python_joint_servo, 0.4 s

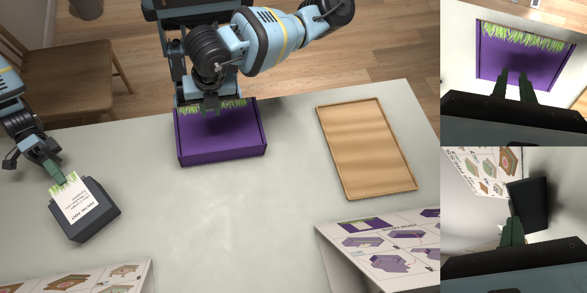R joints 70 61 -117 70 -115 -51 107, 521 -415 80, 83 54 -12, -10 -6 -99, 0. L joints 71 7 -70 87 61 -102 71, 428 -20 154, 0 -2 -100, 1 100 -2, 22. Torso joints 511. Base. Camera 820 -48 784, -42 5 -91, 16 99 -2
right.servo_j([1.220, 1.068, -2.042, 1.224, -2.010, -0.885, 1.867])
right.gripper.move(0.000)
left.servo_j([1.244, 0.119, -1.224, 1.521, 1.070, -1.784, 1.247])
left.gripper.move(0.022)
torso.move(0.511)
base.move(0.000, 0.000, 0.000)

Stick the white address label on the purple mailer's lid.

right.servo_j([1.245, 1.265, -1.967, 1.676, -1.657, -0.709, 1.409])
left.servo_j([1.246, 0.118, -1.223, 1.519, 1.071, -1.784, 1.245])
